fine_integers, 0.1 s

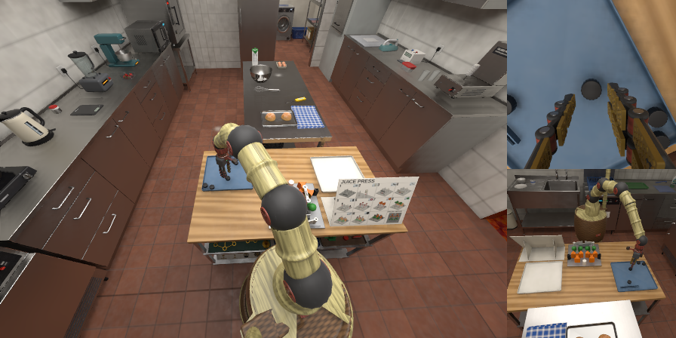R 742 36 896, 0 0 -100, -62 78 0, 43. Base. Camera 51 160 1792, 57 -26 -78, -42 -91 0
74246,3646,89602,10308,-29653,33,4299,0,0,0

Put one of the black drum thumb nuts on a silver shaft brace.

74246,3691,88804,10317,-29726,41,4300,10,21,1
